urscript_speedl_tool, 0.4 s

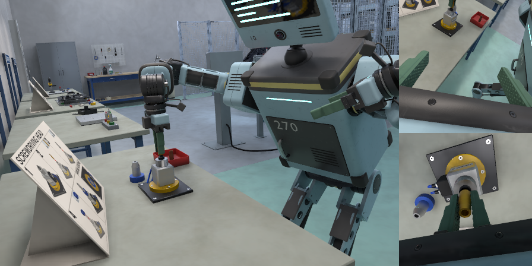R -150 288 980, 0 100 0, 44 0 -90, 18. L 288 136 721, -67 42 61, 64 -9 76, 110. Base. Camera 432, -2 24 97, 100 7 0

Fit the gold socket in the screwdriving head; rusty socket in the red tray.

speedl(in_tool([0.000, 0.002, 0.005, -0.01, -0.01, -0.41]), a=5) # right
rq_move(255) # right
speedl(in_tool([0.000, 0.000, 0.000, 0.00, 0.00, 0.00]), a=5) # left
rq_move(0) # left
set_base([0.000, 0.000, 0.000])
